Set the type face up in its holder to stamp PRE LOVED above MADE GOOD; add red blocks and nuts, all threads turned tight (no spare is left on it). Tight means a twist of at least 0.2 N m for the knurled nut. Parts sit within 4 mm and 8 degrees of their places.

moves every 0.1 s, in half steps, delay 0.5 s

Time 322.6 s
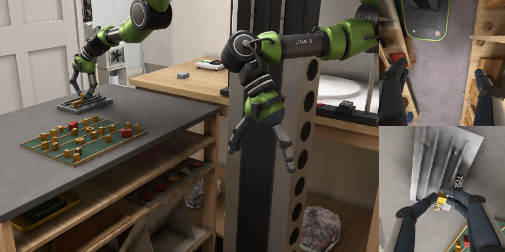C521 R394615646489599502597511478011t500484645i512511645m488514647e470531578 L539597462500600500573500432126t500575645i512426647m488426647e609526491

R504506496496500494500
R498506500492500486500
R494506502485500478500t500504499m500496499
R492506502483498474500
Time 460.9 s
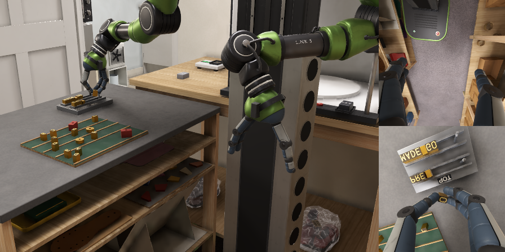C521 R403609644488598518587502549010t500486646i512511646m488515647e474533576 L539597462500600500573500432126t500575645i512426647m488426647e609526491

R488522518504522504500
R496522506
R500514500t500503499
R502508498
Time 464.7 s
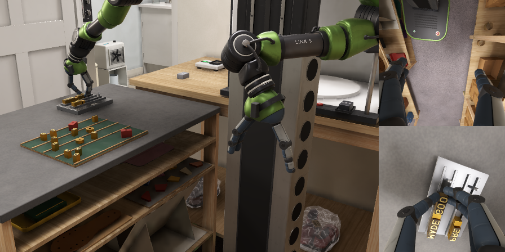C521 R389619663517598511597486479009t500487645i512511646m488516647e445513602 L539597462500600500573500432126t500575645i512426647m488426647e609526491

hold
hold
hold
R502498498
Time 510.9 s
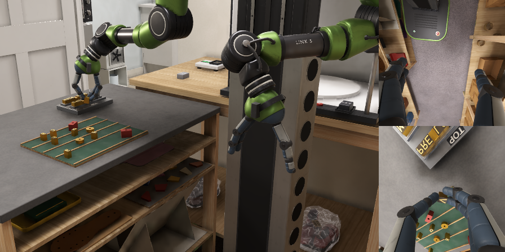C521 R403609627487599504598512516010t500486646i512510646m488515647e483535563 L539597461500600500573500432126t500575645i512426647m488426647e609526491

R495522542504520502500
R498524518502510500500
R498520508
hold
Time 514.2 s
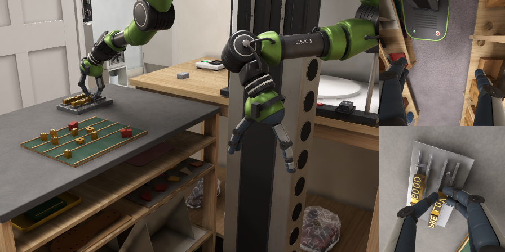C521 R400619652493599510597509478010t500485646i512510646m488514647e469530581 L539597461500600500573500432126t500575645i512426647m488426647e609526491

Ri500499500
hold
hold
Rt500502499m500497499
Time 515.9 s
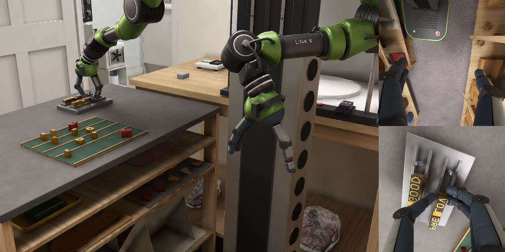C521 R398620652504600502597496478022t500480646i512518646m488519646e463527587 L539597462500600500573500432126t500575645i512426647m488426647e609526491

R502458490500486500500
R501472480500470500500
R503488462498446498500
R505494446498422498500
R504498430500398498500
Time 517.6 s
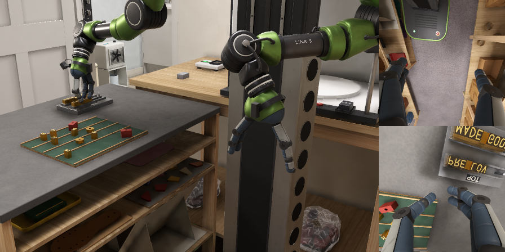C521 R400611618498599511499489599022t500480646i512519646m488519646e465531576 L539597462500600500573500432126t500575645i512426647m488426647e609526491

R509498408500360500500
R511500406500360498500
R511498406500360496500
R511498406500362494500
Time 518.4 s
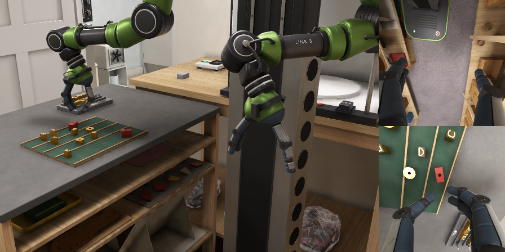C521 R403612588485599500401485503022t500480646i512519646m488519646e474535561 L539597461500600500573500432126t500575645i512426647m488426647e609526491

R513498406504362498500
R513498406504362500500
R513498404504364502500
R513500404504364502500
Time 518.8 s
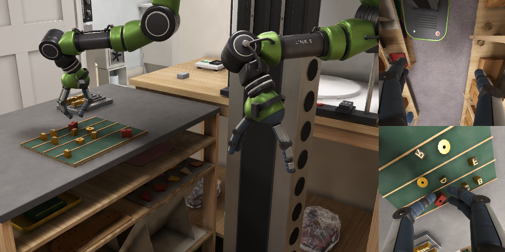C521 R404611572492599492430489430022t500480646i512519646m488519646e481535557 L539597461500600500573500432126t500575645i512426647m488426647e609526491

R513500406502364502500
R511500408500368502500
R512500414498378502500
R510504426498396502500
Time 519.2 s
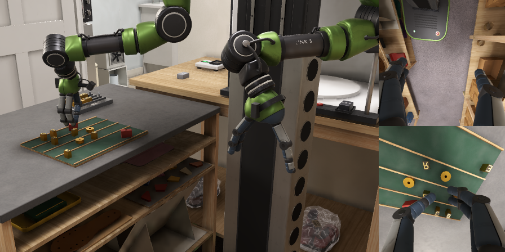C521 R407611556501600492502492400022t500480646i512519646m488519646e490536558 L539597461500600500573500432126t500575645i512426647m488426647e609526491

R508510442498418502500
R505522462496444500500
R503532478496466500500
R502532490
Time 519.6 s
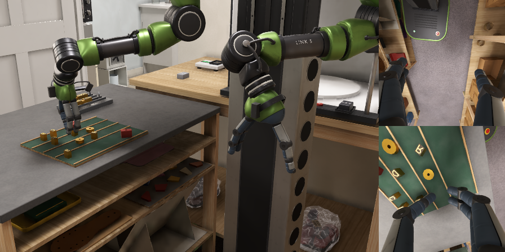C521 R409611540505600497572494431022t500480646i512519646m488519646e497535561 L539597461500600500573500432126t500575645i512426647m488426647e609526491

R502526496
hold
hold
hold
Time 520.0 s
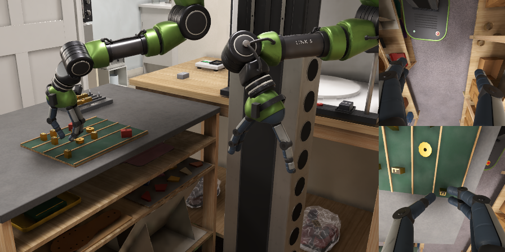C521 R410614530506600499596494473022t500480646i512519646m488519646e498535562 L539597461500600500573500432126t500575645i512426647m488426647e609526491

R500500502500500500500
hold
hold
hold
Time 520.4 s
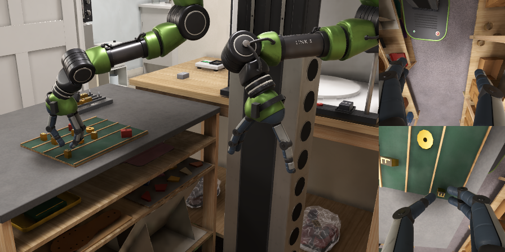C521 R410618529506600499597494475022t500480646i512519646m488519646e498535562 L539597461500600500573500432126t500575645i512426647m488426647e609526491

hold
R502498500
R502502500
R502506498
R502514500
R502522500
R500524500t500505500i500495500m500495500
R500522500
R500514500t500505500m500495500
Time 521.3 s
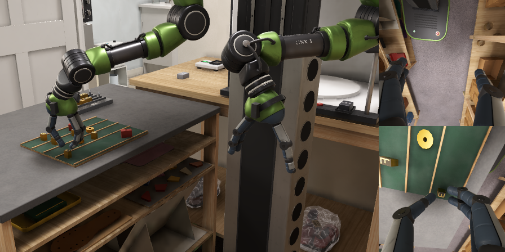C521 R410618529506600499597494475022t500480646i512519646m488519646e497535562 L539597461500600500573500432126t500575645i512426647m488426647e609526491

Rt500501500i500499500m500499500
Rt500504498i500498499m500497499
Ri500498499
Rt500504498i500497499m500496498
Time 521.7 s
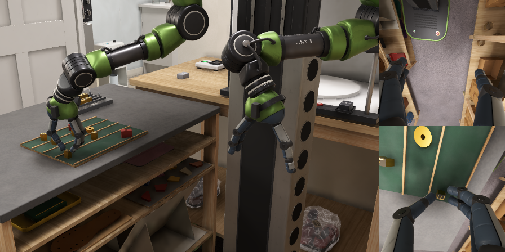C521 R410622529506600499597494475016t500483646i512516646m488516647e496535561 L539597461500600500573500432126t500575645i512426647m488426647e609526491

Rm500496499
Rt500503500
hold
hold
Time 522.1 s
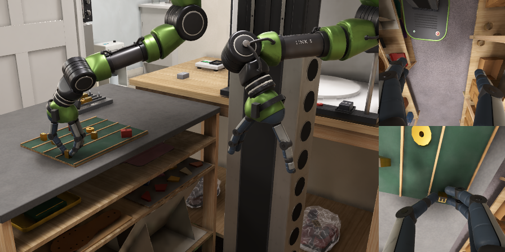C521 R410623529506600499597494475013t500485645i512514646m488515647e496535561 L539597461500600500573500432126t500575645i512426647m488426647e609526491

hold
R500500502m500494498
hold
hold
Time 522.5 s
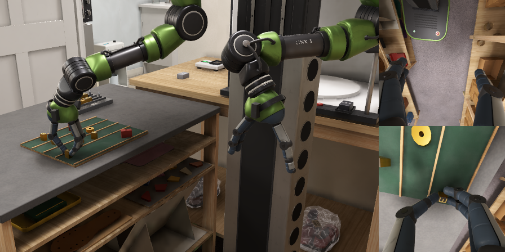C521 R410623529506600499597494475011t500486645i512511645m488515647e496535561 L539597461500600500573500432126t500575645i512426647m488426647e609526491

R500490502
R502478502
R502458502500502502500
R502446504502504502500
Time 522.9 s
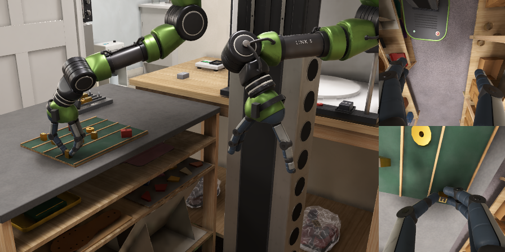C521 R410623529506600499597494475011t500486645i512511645m488515647e496535561 L539597461500600500573500432126t500575645i512426647m488426647e609526491

R498438512502514502500
R497440524502528500500
R493452542502552500500
R492468558502576500500
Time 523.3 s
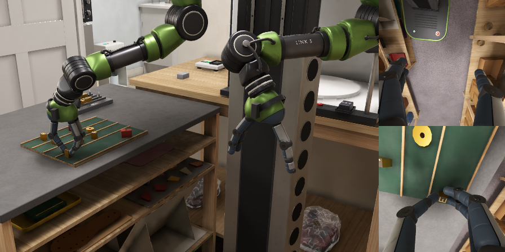C521 R410621529506600498597494475011t500486645i512511645m488515647e497535562 L539597461500600500573500432126t500575645i512426647m488426647e609526491

R488484576502600500500
R486494588502618498500
R485498598502628498500
R483500603502632496500
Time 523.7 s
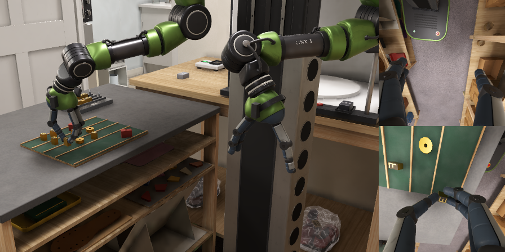C521 R410610533505600499592495462011t500486645i512511645m488515647e499535563 L539597461500600500573500432126t500575645i512426647m488426647e609526491

R483500605500634496500
R483500607496634496500
R483500607494636498500
R485500606492636500500
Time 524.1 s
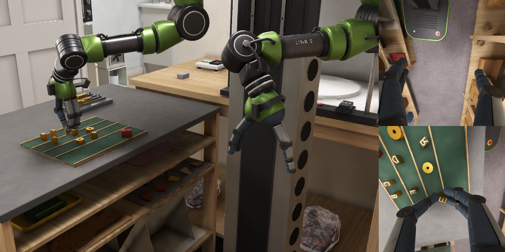C521 R408608544504600496560495420011t500486645i512511645m488515647e495535560 L539597461500600500573500432126t500575645i512426647m488426647e609526491

R485498604492636504500
R487498602492634506500
R489498602492636510500
R491498600494636510500
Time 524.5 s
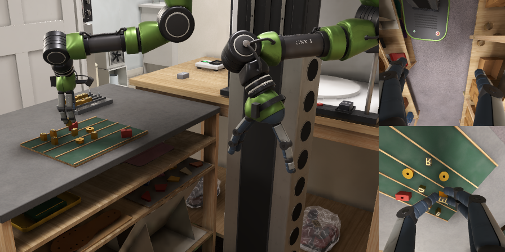C521 R405608561501600492486492401011t500486645i512511645m488515647e484535557 L539597461500600500573500432126t500575645i512426647m488426647e609526491

R493498598498638510500
R493498596500638508500
R495500596500640502500
R497498594498640496500
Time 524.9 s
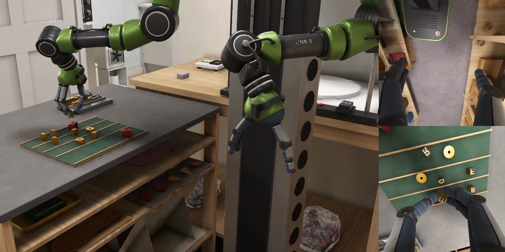C521 R401609579491599489420486441011t500486645i512511645m488515647e475535560 L539597461500600500573500432126t500575645i512426647m488426647e609526491

R499498594492642490500
R501498592488642488500
R503498592482642490500
R507498592478642493500
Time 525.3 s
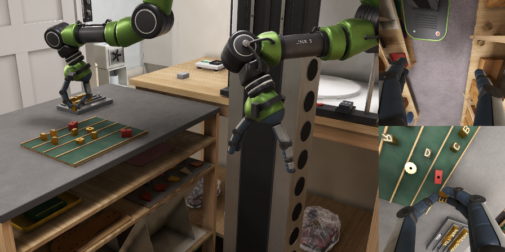C521 R399609596480598500403480517011t500486645i512511645m488515647e470534565 L539597461500600500573500432126t500575645i512426647m488426647e609526491

R509496592476642499500
R510496590478640503500
R512496590480640509500
R512498588484640510500
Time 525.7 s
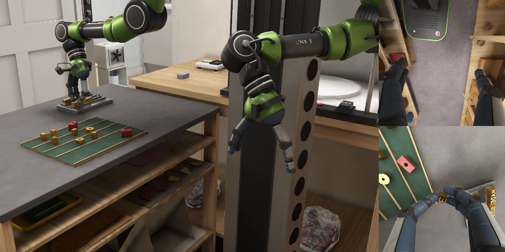C521 R399609612489599508447487584011t500486645i512511645m488515647e464531575 L539597461500600500573500432126t500575645i512426647m488426647e609526491

R512498586488640514500
R510498584492640514500
R510498582496634514500
R508498578500626512500
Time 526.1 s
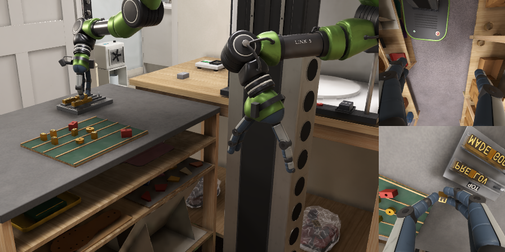C521 R400609627495600501526500597011t500486645i512511645m488515647e464529583 L539597462500600500573500432126t500575645i512426647m488426647e609526491

R506500566502608510500
R505502552506586508500
R505514534506558506500
R503522520506536502500
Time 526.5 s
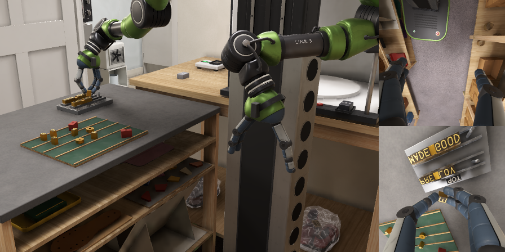C521 R401609644487599501592511538011t500486645i512511645m488515647e471531581 L539597462500600500573500432126t500575645i512426647m488426647e609526491

R502524508
R502520502
R502512500
hold
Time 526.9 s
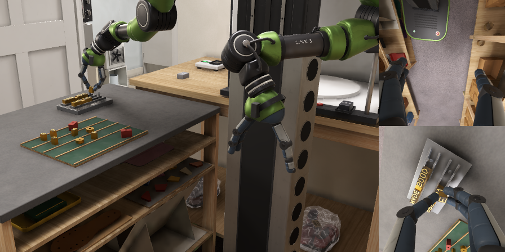C521 R402609653485599509598516488011t500486645i512511645m488515647e474532578 L539597462500600500573500432126t500575645i512426647m488426647e609526491

hold
hold
hold
hold
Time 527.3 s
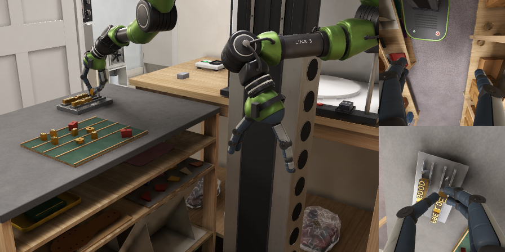C521 R402613655486598512596516477011t500486645i512511645m488515647e473532578 L539597462500600500573500432126t500575645i512426647m488426647e609526491

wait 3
R500498498
hold
hold
R502498498
hold
hold
R500496500
R496498500500498502500
R496506500
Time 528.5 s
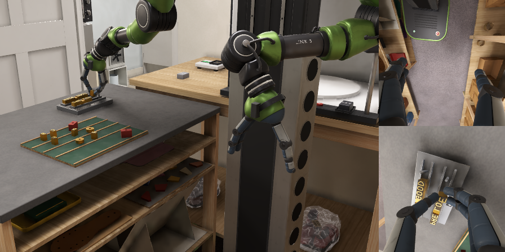C521 R402614655486598512596516478011t500486645i512511645m488515647e473532578 L539597462500600500573500432126t500575645i512426647m488426647e609526491

R498516500
R502518500
R502516500
R504512498
R506508496
R506506496498500498500
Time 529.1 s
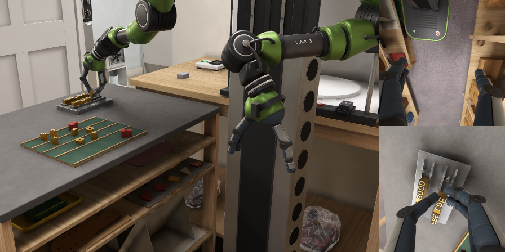C521 R401615655485598512596517478011t500486645i512511645m488515647e473532579 L539597462500600500573500432126t500575645i512426647m488426647e609526491

R504506496496500494500
R498506500490500486500
R494506502485498478500
R490506502481500475500
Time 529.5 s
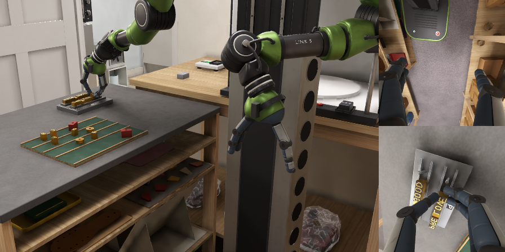C521 R402617655485598512596517478011t500486645i512511645m488515647e472532579 L539597462500600500573500432126t500575645i512426647m488426647e609526491

R490506502481500475500
R492506500485500480500
R494504498492500486500
hold
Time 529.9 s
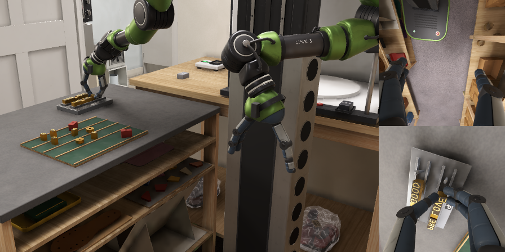C521 R402618655492599508597510478011t500485645i512511645m488515647e469530583 L539597461500600500573500432126t500575645i512426647m488426647e609526491

hold
hold
hold
hold
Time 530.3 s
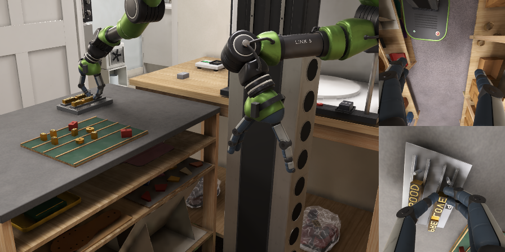C521 R400620655504600499597496478011t500485646i512511645m488515647e462526590 L539597462500600500573500432126t500575645i512426647m488426647e609526491

Rt500502499m500497499
Rt500499500m500499500
Rt500498500i500502500m500502500
Rt500497500i500503500m500503500
Rt500496500i500505500m500504500
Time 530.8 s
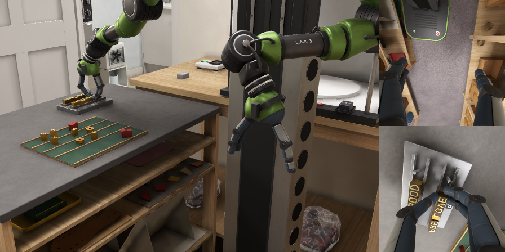C521 R400620655505600498597494478011t500485646i512511645m488515647e462526591 L539597462500600500573500432126t500575645i512426647m488426647e609526491

Rt500496500
Ri500504501
Rt500499500i500503501
hold
hold
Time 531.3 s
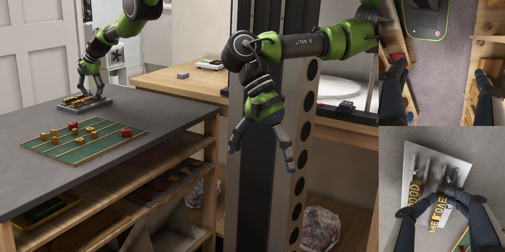C521 R400620655505600498597494478017t500482646i512514645m488517647e462526591 L539597462500600500573500432126t500575645i512426647m488426647e609526491

R502488500
R502476498i500501501
R502460498500498500500
R502450492500496500500i500501500
R501458478500490500500
R503472458500480500500
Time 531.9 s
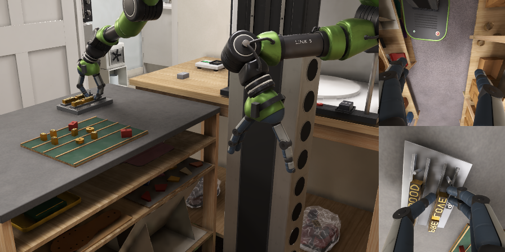C521 R400620655505600498597494478022t500480646i512518646m488519647e462526591 L539597462500600500573500432126t500575645i512426647m488426647e609526491

R504488426500462500500
R503494396500444500500
R504498362500428500500
R504498340500416500500
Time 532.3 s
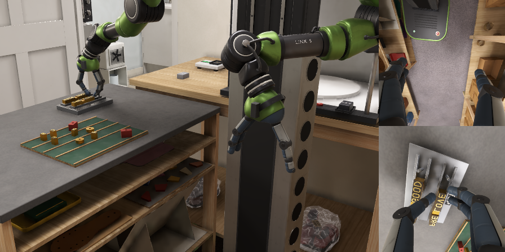C521 R400614655505600498598494479022t500480646i512519647m488519647e464528587 L539597462500600500573500432126t500575645i512426647m488426647e609526491

R505498326500408500500
R505498320498404500500
R507500318498404500500
R505500320498404500500
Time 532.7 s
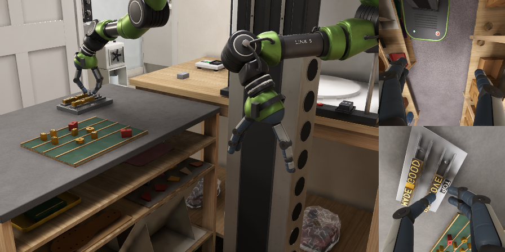C521 R400611639506600501600494508023t500480646i512519646m488519647e470532578 L539597462500600500573500432126t500575645i512426647m488426647e609526491

R505500326498406500500
R506500338498412500500
R504504360498426500500
R505510388498440500500
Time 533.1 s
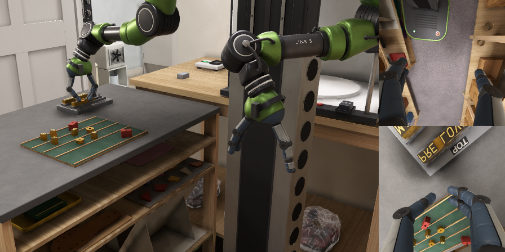C521 R401611609505600504581494558023t500480646i512519646m488519647e478535565 L539597461500600500573500432126t500575645i512426647m488426647e609526491

R502522424498460500500
R503532454498474500500
R501532478
R502524492
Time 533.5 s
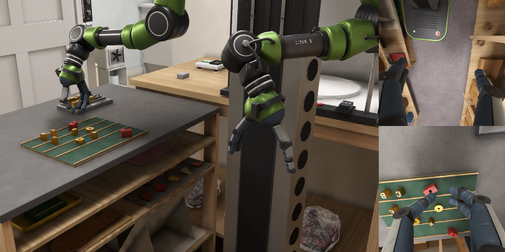C521 R402611584503600506546493588023t500480646i512519646m488519647e484535559 L539597461500600500573500432126t500575645i512426647m488426647e609526491

R500514498
R500506502500500500500
hold
hold
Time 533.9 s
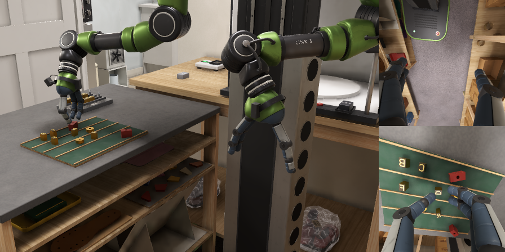C521 R402616571501600506523494597023t500480646i512519646m488519647e484535558 L539597461500600500573500432126t500575645i512426647m488426647e609526491

R502498500
hold
hold
hold
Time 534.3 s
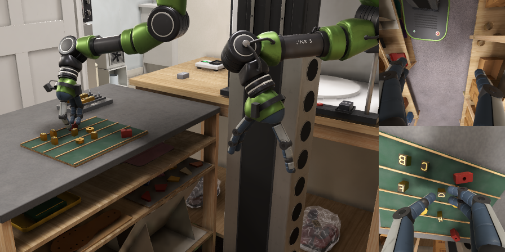C521 R402618571501600506523494597023t500480646i512519646m488519647e484535559 L539597461500600500573500432126t500575645i512426647m488426647e609526491

R502504500
R502510500
R502518500
R502524500t500505500i500496500m500495500
R500524502i500495500
R500520502t500505500m500494500
Rt500502500i500498500m500499500
Rt500504498i500498499m500497498
